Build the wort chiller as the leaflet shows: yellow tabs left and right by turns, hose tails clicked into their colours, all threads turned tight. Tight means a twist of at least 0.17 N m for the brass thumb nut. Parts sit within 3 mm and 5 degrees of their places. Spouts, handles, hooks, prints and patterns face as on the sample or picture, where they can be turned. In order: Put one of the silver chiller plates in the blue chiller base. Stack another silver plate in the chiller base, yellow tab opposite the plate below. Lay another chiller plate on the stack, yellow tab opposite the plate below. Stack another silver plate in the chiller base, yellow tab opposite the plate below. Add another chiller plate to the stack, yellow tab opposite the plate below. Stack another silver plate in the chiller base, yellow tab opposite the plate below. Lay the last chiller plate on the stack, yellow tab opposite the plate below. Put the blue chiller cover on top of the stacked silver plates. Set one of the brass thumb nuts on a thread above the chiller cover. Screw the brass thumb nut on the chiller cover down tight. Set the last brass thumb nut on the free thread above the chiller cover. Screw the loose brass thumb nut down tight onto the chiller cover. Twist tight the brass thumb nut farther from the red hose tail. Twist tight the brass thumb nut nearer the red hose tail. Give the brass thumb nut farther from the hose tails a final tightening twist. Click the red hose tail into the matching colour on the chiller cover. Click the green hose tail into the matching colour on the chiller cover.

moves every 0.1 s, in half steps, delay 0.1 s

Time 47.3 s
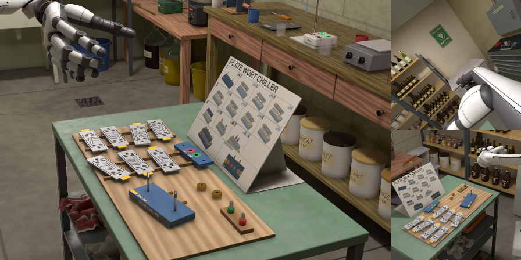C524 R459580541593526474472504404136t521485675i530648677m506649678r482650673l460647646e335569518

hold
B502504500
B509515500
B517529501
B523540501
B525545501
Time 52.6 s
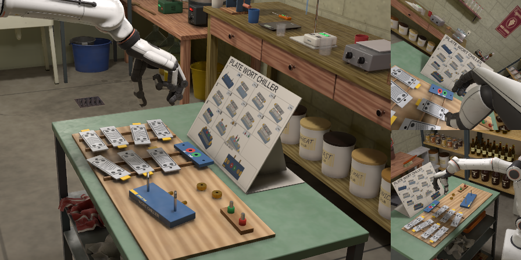C524 R478649640502600500593498536062t521525676i533608678m509608677r486557594l469556584e360573571

R502546514500484504500
R500536504
R498524499503498499500
R498510499
hold
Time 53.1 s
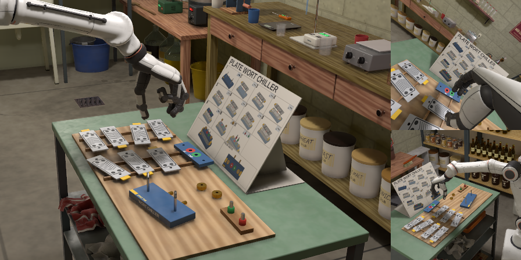C524 R479657642500600500590500543062t521525676i533608678m509608677r486557594l469556584e364574573

hold
hold
R499498497
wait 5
R497496496
hold
hold
hold
R501506498t500501500
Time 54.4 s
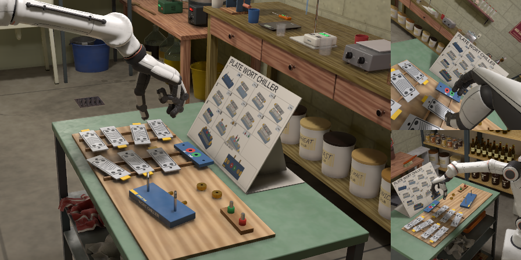C524 R479657642500600500590500543062t521525676i533608678m509608677r486557594l469556584e364574572

R504518497500502500500t500501500m500499500
R509550496t500501500
R512578495500502500500t500499500
R509586496500504500500t500499500
R507576495
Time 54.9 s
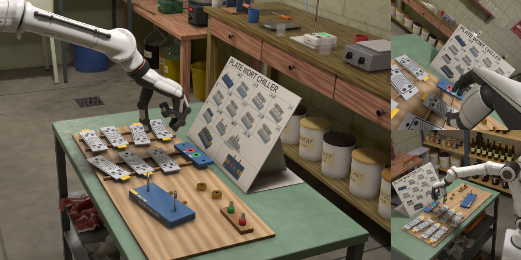C524 R482675642499600500591501541061t521525676i533608678m509607677r486557594l469556584e369576575

R503560495
R502546496
R500532500
R498520499
R496510498
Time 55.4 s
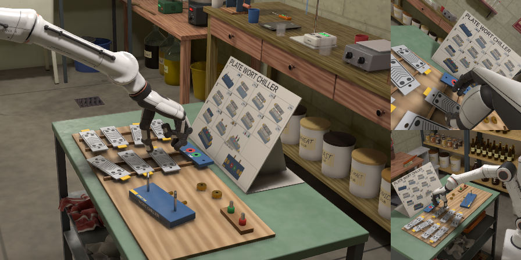C524 R482685641500600500591500541061t521525676i533608678m509607677r486557594l469556584e373578577

hold
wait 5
R501500498
R501504498
R501508498
R500510500
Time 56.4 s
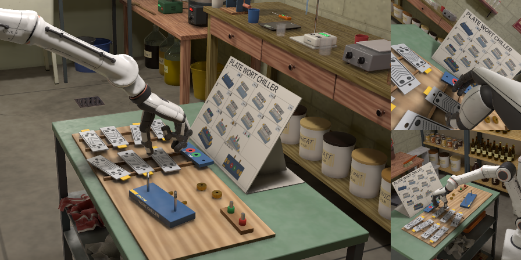C524 R483686641500600500591500541061t521525676i533608678m509607677r486557594l469556584e373579577

R500510500
R501508498
R501508498
R501510498
R500510500
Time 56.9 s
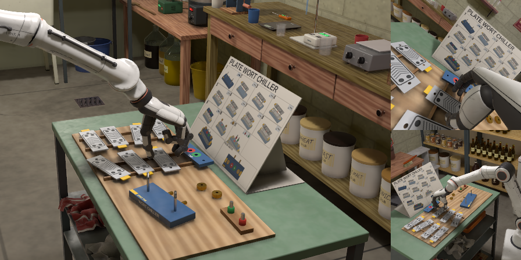C524 R483689641500600500591500541061t521525676i533608678m509607677r486557594l469556584e375580578

R498508499
R498506499
R498508499
R498508499
R498508499
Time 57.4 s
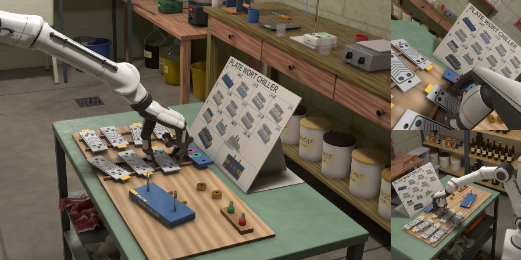C524 R483692641500600500591500541061t521525676i533608678m509607677r486557594l469556584e376580579

R498508499
R499508497
R499508497
R498508499
R498510499
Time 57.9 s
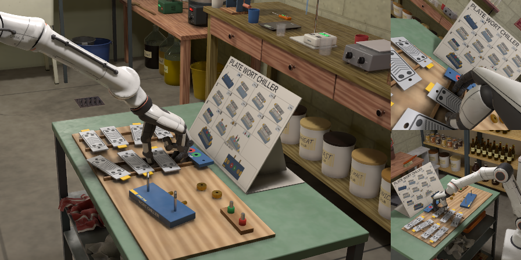C524 R484694641500600500591500541061t521525676i533607678m509607677r486557594l469556584e376581579

R498498499
Rm500501501
hold
hold
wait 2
R495498497m501501500
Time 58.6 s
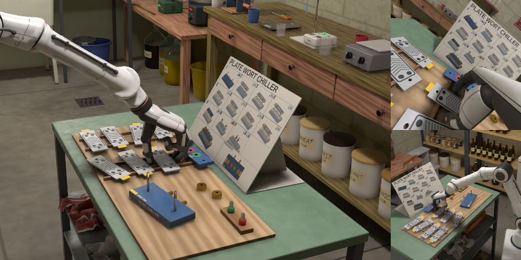C524 R484694642500600500591500541061t521525676i533608678m509607678r486557594l469556584e376581579

hold
hold
R499498497
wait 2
Rt500503500i500498500m499497500
Rt500508500i500492500m499492500
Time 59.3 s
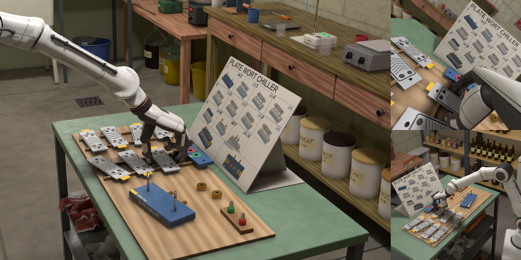C524 R483694641500600500591500541062t521525676i533608678m509608678r486557594l469556584e376580579

Rt500501500i501500500m500499500
Rt500507499i500497500m500498499r500501499l501500499
Rt500501500i500498500m500498500r500500501l501500500
Rt500503500i500495500m500496500r500500501
Rt500498500i500495500m500496500
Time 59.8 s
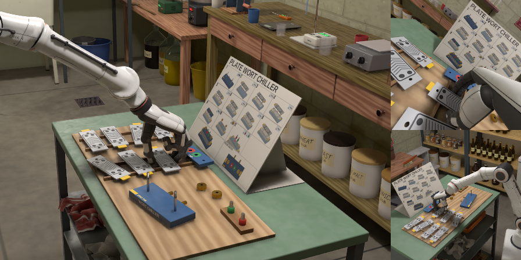C524 R483694641500600500591500541050t521531676i534602678m509602678r486557594l470556584e376580579

Rt500501500i500499500m500499500
Rt501511498i499497499m500497499r500501497l500500498
Rt502521496i499493498m500493498r500500496l500500496
R498498499t502524495i499490498m500490497r500500496l501500496
Ri499489498r500500496l501501496
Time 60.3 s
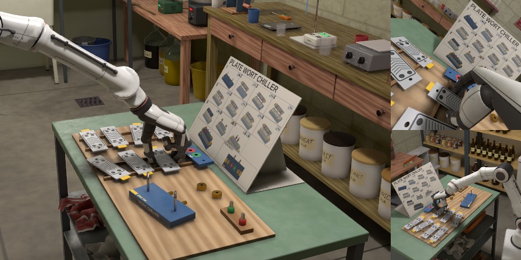C524 R483694641500600500591500541046t522533676i534601678m509601678r486557591l470556582e376580579

Rt501522495i499488498m499488497r500500496l501501496
Rr500500496
Rr499501496l500501497
R498494499t502526494i498486497m500487496r499501496l500501497
R497474496t502531492i498484496m500485495r500501496l500501497
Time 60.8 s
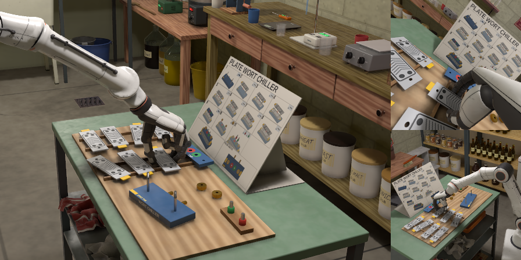C524 R483694641500600500591500541045t522533676i534600678m509600678r486558584l470558576e376580579

R498452490t503532491r500501497l500501497
R501438467500496500500m499484495r500502497
R505438442500494500500l500501498
R508442423500492500500
R508448412501490503500r499502499
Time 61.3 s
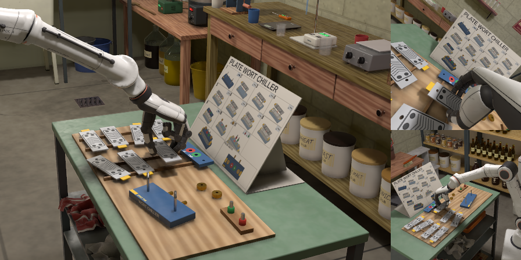C524 R484681632501600500590499543045t522534676i533600678m509600678r486559580l469559572e369576572

R508452407501488503500
R509454405500488500500
R508466403500490500500
R506476402499490502500
R508482403499490502500
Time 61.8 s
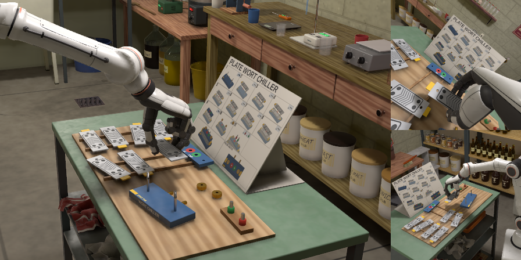C524 R486670606501600500585499553045t522534676i533600678m509600678r486561579l469559572e365573563

R509482405499490502500
R508488416499490502500
R506490429499492502500
R503492443500494500500
R502492456498496499500
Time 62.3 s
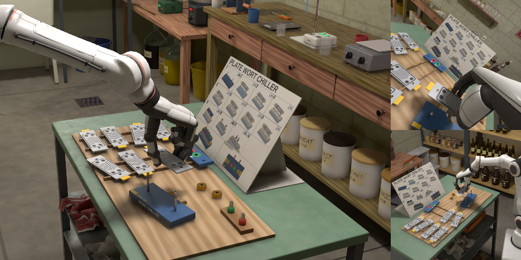C524 R488666582500600501580499561045t522534676i533600678m509600678r486561579l469559572e366573557

R501500471
R500504487499498502500
R498504495
hold
hold
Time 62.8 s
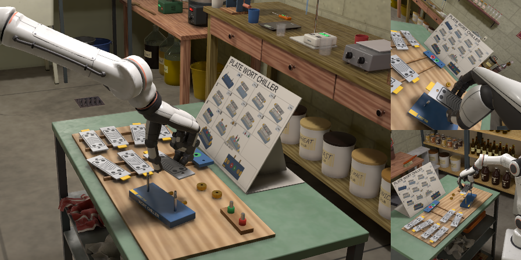C524 R489667578500600500579500562045t522534676i533600678m509600678r486561579l469559572e367574556

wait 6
R497498501
Rt502532491
hold
hold
R487510491
R475522483
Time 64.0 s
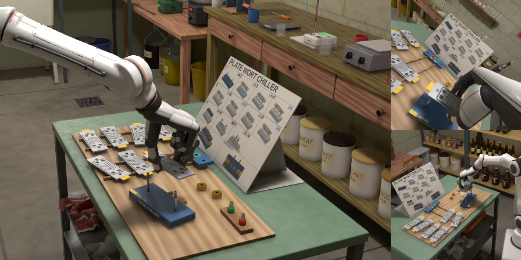C524 R488668578500600500579500562045t521534676i533600678m509600678r486561579l469559572e367573556

R475528483500502500500
R481526488
R490520493
R496514498
hold
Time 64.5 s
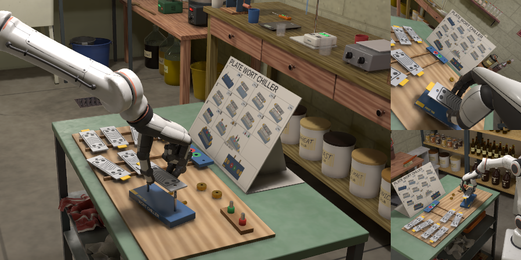C524 R484675575500600500579500561045t521534676i533600678m509600678r486561579l469559572e365573556

hold
R498498499
R498498499
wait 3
R498500499
R498502499
R500506500
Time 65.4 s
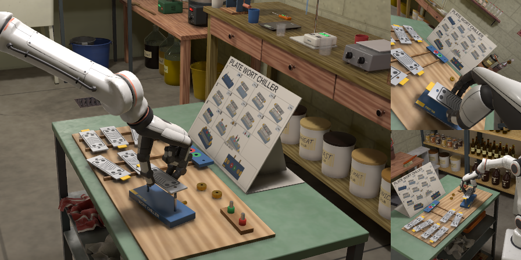C524 R484675575500600500579500561045t521534676i533600678m509600678r486561579l469559572e366573556

R499506502
R497506501
R497506501
R498508499
R498508499
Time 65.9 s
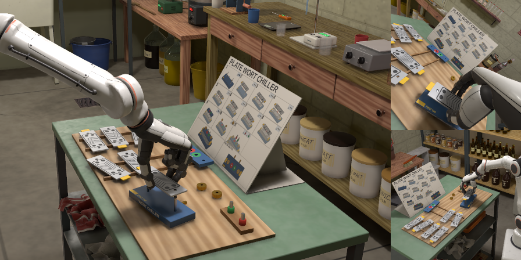C524 R484678575499600500579501561045t521534676i533600678m509600678r486561579l469559572e367573556

R498504499
hold
R498500499
hold
hold
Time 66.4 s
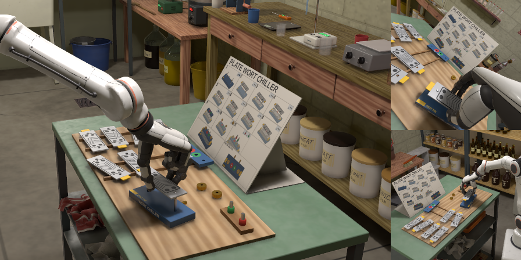C524 R484678575500600500579500561045t521534676i533600678m509600678r486561579l469559572e367574556

hold
R497500501
R497504501
R497508501
R497508501
R498508499
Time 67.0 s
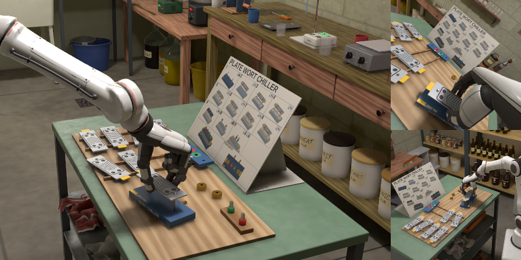C524 R484680575499600500579500561045t521534676i533600678m509600678r486561579l469559572e368574556

R498508499
R498510499
R497508501
R497508501
R498508499
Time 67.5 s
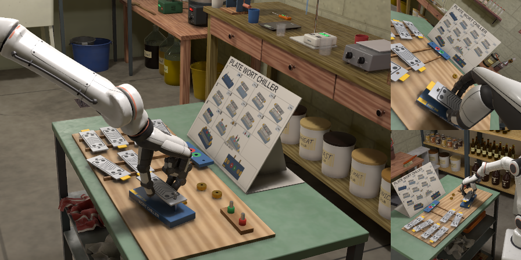C524 R484683575500600500579500561045t521534676i533600678m509600678r486561579l469559572e369574556

R498510499
R497510501
R497508501
R498508499
R498510499
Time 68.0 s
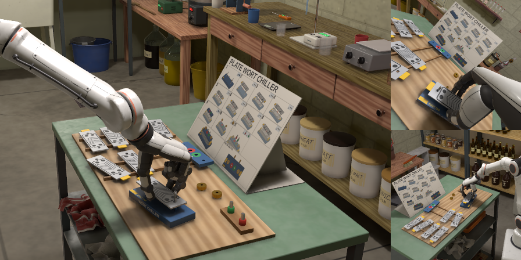C524 R484686575499600500579500561045t521534676i533600678m509600678r486561579l469559572e370575555

R498510499
R498508499
R497508501
R497506501
hold
